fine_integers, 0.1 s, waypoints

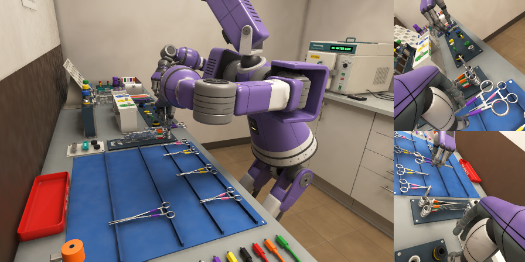R 299 -436 167, 0 0 -100, 71 70 0, 28, tips 15 25 125, 24 68 125, 6 68 125, -10 40 66. L 361 -118 120, -1 0 -100, -3 100 1, 13, tips 14 -33 124, 24 -62 125, 6 -60 125, -11 -43 56. Base. Camera 620 762 462, -37 -85 -37, -92 39 3
29853,-43638,16680,-12094,-28995,4,2824,1477,2489,12452,2359,6843,12523,598,6781,12533,-1001,4027,6601,36123,-11755,12010,480,-31354,-78,1347,1437,-3261,12440,2378,-6171,12543,626,-6045,12522,-1076,-4274,5566,0,0,0

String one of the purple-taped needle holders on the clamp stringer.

29862,-43657,16751,-12038,-29012,-31,2752,1477,2469,12428,2368,6793,12544,596,6800,12540,-1000,4028,6630,37543,-21793,13613,-109,-31411,-20,7,1559,-4349,12121,2277,-5565,12363,598,-5560,12339,-1028,-4235,5600,-37,15,4
